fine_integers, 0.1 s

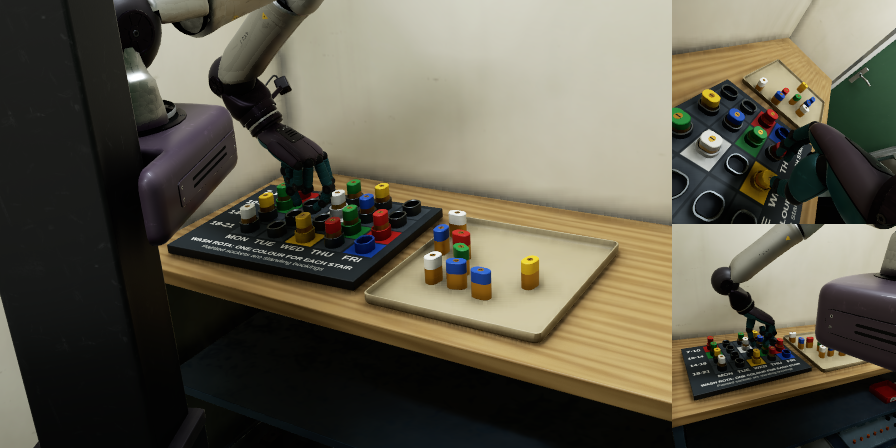R 502 -81 92, 0 0 -100, -32 -95 0, 29, tips 15 24 124, 24 68 125, 6 68 125, -10 41 59, -22 40 54. Camera -842 -457 629, 90 22 -39, 20 -98 -9
50181,-8130,9232,-30986,5071,-16,2858,1491,2414,12443,2416,6771,12546,638,6773,12521,-977,4061,5947,-2204,4031,5380

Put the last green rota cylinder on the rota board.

48503,-13162,10825,-31309,2459,-14,2868,1516,2468,12440,2416,6829,12546,636,6817,12520,-982,4056,6378,-2090,3915,5756
